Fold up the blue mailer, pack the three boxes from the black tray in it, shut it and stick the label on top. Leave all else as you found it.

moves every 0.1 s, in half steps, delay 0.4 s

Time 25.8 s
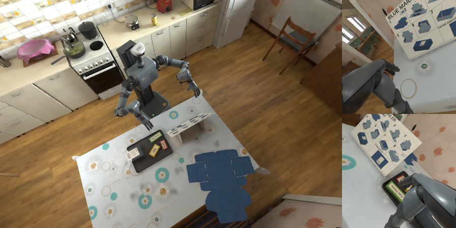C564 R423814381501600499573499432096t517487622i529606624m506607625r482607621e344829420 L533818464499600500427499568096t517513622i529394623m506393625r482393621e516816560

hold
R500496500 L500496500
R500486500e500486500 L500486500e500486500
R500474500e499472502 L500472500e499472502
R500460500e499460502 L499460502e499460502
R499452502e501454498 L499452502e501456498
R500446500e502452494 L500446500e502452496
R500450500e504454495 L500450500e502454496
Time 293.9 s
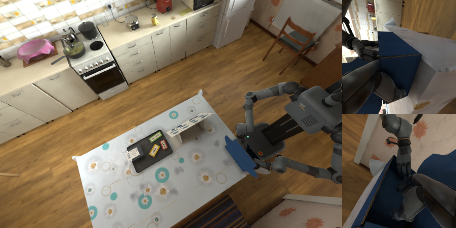C564 R631831329493599493526495404047t516516624i527580625m506578624r485579621e664796434 L645842288436566461551499414016t516470624i525438625m506437624r486437621e773798268

R470480600493536497500
R471480598493534497500 Li500503500m500503500r500502500
R471480598493534497500 Lt501500500i499505500m500505500r500504500
R471480598494536498500e555496561 Lt500501500i499506500
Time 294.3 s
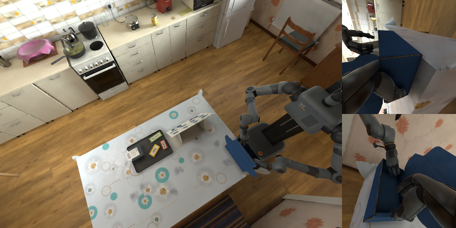C564 R631819343491599489499489401046t516516624i526578625m506578624r485579621e670797450 L645841288435565461551500414015t517469624i525438625m506437624r486437621e774798268

R471480598494536498500 Li499506500m500505500r500504500
R469480598494536498500 Li499506500m500505500r500504500
R471482594494534500500 Li500505499m500505500r500504500
R473484588494532500500 Lt500499500i500502499m500501500r500505500
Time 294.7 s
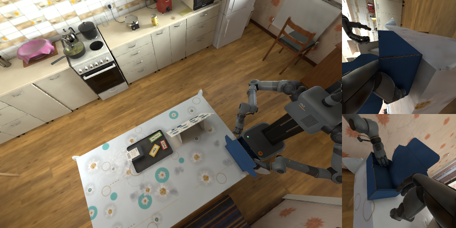C564 R624814364490598485473483405046t516516624i526578625m506578624r485579621e681795467 L645841288435565461551500414013t517470623i525440625m506440625r486439621e774798268

R479488567496524498500 Lt501487497i499507497m500502498r501507500
R488492540498516499500 Lt503475492i499513495m500505497
R492496519 Lt504468487i499518492m500508496r500504498
Li499516492r500506497
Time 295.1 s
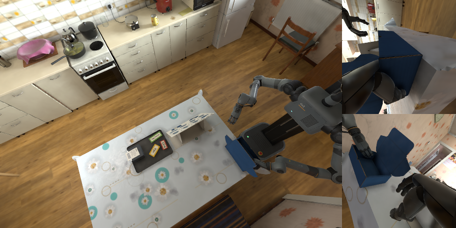C564 R618809385486598483449478417046t516516624i526578625m506578624r485579621e693794478 L645841288435565461551500414009t517471623i524446625m506445625r487444621e774798268

R498500499500500500500 Lt504469487i499518492m500508497
Lr500505498
L500502500501500503500
L501496498504500502500
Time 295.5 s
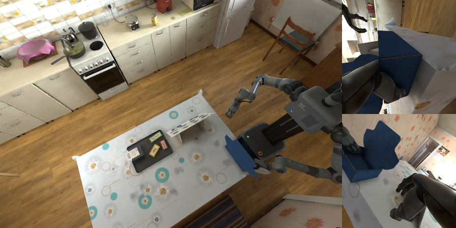C564 R615807396485597482438476425046t516516624i526578625m506578624r485579621e699794481 L645841288435565461551500414004t517468623i524448624m506447624r487447622e774798268

L501486498507500503500
L498466499511502505500
R502500501 L500452500518502503500
L499442502518502503500
L494438509516502502500
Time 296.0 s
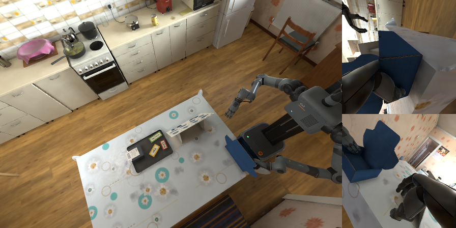C564 R615807396485597482438476425046t516516624i526578625m506578624r485579621e699794481 L645841288435566462551501414004t516468623i524449625m506448624r487447621e774798268

L490432520510504502500
L488428530506506500500
L486428533504508502500
L486432533502508501500
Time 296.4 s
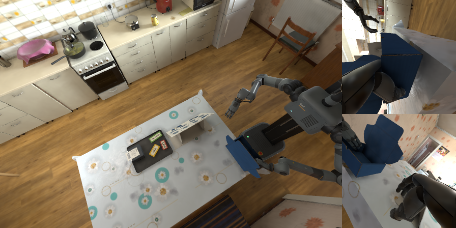C564 R615807396485597482438476425046t516516624i526578625m506578624r485579621e699794481 L645832288433568470550511414004t516468623i524449625m506447624r487447621e774791263

L489450526500506500500
L493468517500504500500t505468487m500508496r500506497
L497484507
L499494502502502501500
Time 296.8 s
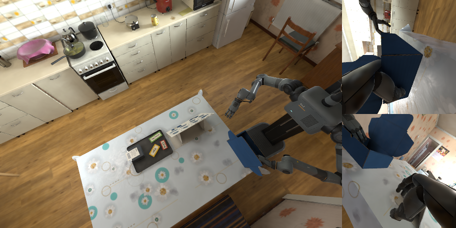C564 R615807396485597482438476425046t516516624i526578625m506578624r485579621e699794481 L643819293432569475547516413004t516468623i524449625m506447624r487447621e771784260

hold
hold
hold
hold
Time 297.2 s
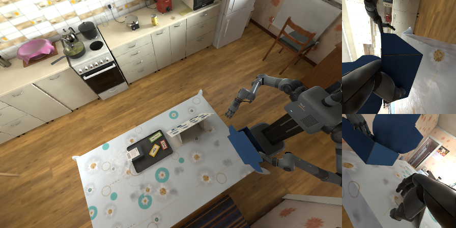C564 R615807396485597482438476425046t516516624i526578625m506578624r485579621e699794481 L641810298431569478544515411003t516468623i524449625m506447624r487447621e768782258

L504500502
L505498504
hold
hold
hold
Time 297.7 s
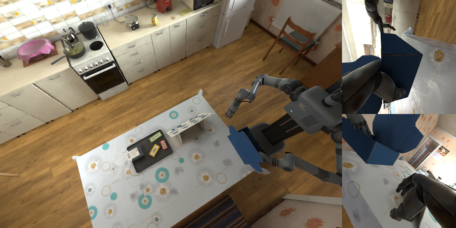C564 R615807396485597482438476425046t516516624i526578625m506578624r485579621e699794481 L641810298431569479543516411003t516468623i524448625m506447624r487447621e768781258

B500500499
B500500494
B500500487
B500500479
B500500472
L499500502 B500500465
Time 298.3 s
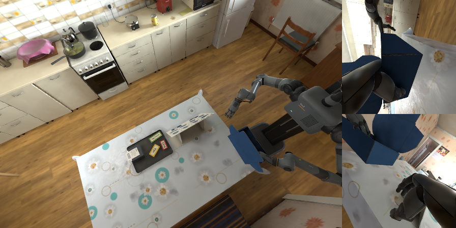C564 R615807396485597482438476425046t516516624i526578625m506578624r485579621e699794481 L641809298431569479543516411003t516468623i524448625m506447624r487447621e768781258

R501500503 B500500459
B500500453
L499498502 B500500448
B500500442
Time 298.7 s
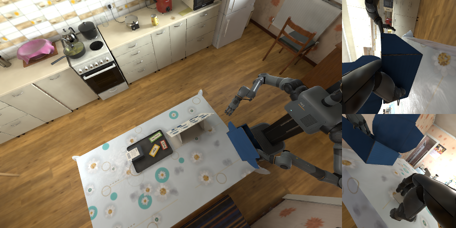C564 R616807404484597483434476428046t516516624i526578625m506578624r485579621e705794485 L637809305430569483538516409003t516468623i524448625m506447624r487447621e761781258

B500500437
R501500503 B500500432
B500500428
L501498503 B500500424
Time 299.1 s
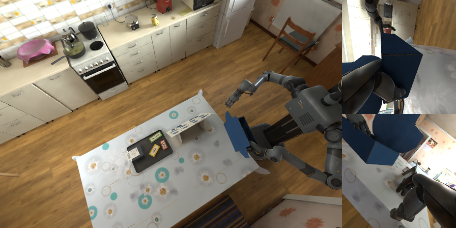C564 R620807424481597485425476438046t516516624i526578625m506578624r485579621e720794492 L627809323428569493525516405003t516468623i524448625m506447624r487447621e744781260

B500500422
B500500418
B500500417
B500500415
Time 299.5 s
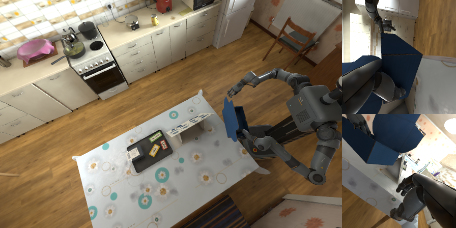C564 R631807452479597489414476454046t516516624i526578625m506578624r485579621e742794499 L617809352428569507506516401003t516468623i524448625m506447624r487447621e719781267

B500500415
B500500414
Lt506468486i499517492m500508495 B500500416
B500500417
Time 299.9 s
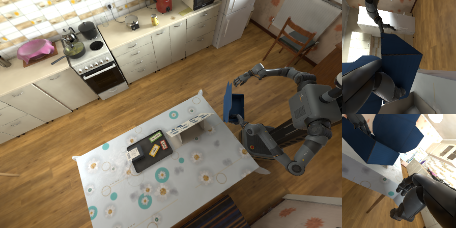C564 R651807482477597494406476476046t516516624i526578625m506578624r485579621e770794501 L614809388432569524482516403003t516468623i524448625m506447624r487447621e692781281

B500500418
B500500419
B500500423
B500500426
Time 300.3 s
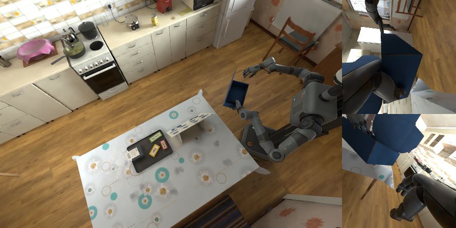C564 R680807508476597500403476501046t516516624i526578625m506578624r485579621e800794495 L620809426440569540458516411003t517468623i524448625m506448624r487447621e669781302

B500500431
L501500498 B500500436
B500500441
R498498499 B500500445
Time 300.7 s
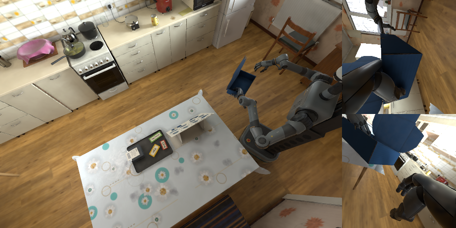C564 R708807522477597505405476521046t516516624i526578625m506578624r485579621e825794484 L632809456450569552440516422003t517468623i524448625m506448624r487448621e652781328

B500500451
B500500458
L498498499 B500500465
R498500499 B500500472
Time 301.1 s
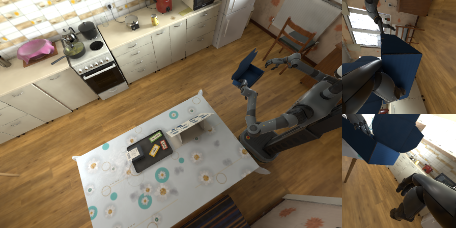C564 R740807532478597511412476542046t516516624i526578625m506578624r485579621e844794470 L652809483463569562424516437003t517468623i524448625m506448624r487448621e643782350

L499500497 B500500478
L499500497 B500500485
R498498499 B500500492
L498498499 B502500498
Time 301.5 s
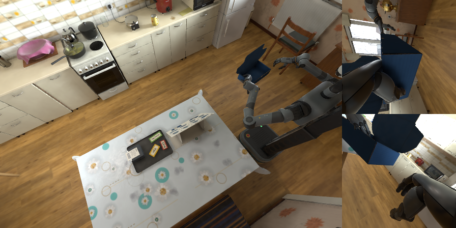C564 R760807533480597513419476553046t516516624i526578625m506578624r485579621e854794459 L666809497471569566416516448003t517468623i524448625m506448624r487448621e640781367

B506500500
B512500501
B519500501
B526500501
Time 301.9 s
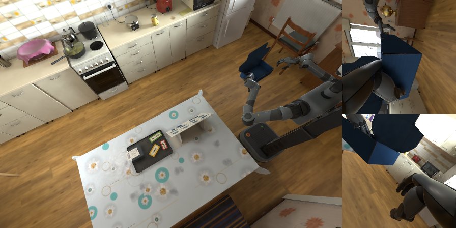C564 R767807533481597514421476557046t516516624i526578625m506578624r485579621e858794454 L671809502475569568414516452003t517468623i524448625m506448624r487448621e639781373

L499502502 B532500500
B538500500
B543500500
B550500501
